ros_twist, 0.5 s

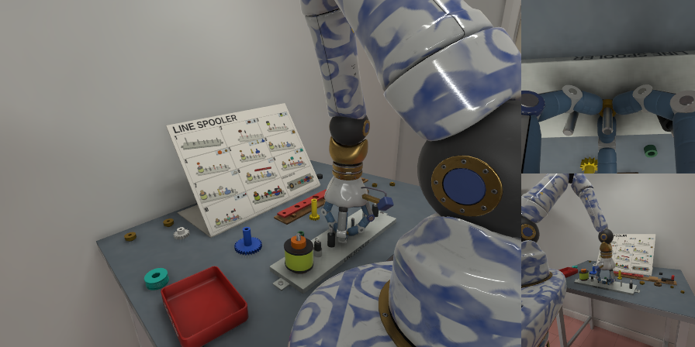R 231 -291 812, 2 -2 -100, 84 54 0, 12, tips 0 -15 132, 12 6 132, -12 6 132. Base. Camera 131 288 1185, 43 -83 -35, -90 -43 -8

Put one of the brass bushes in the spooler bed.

twist: {linear: {x: 0.000, y: 0.000, z: -0.001}, angular: {x: 0.00, y: 0.00, z: 0.00}}
gripper: {position: 0.000}
thumb: {thumb_x: 0.000, thumb_y: -0.003, thumb_z: 0.001}
index: {index_x: 0.000, index_y: 0.000, index_z: 0.000}
middle: {middle_x: -0.001, middle_y: 0.003, middle_z: 0.002}
cmd_vel: {linear: {x: 0.000, y: 0.000}, angular: {z: 0.000}}
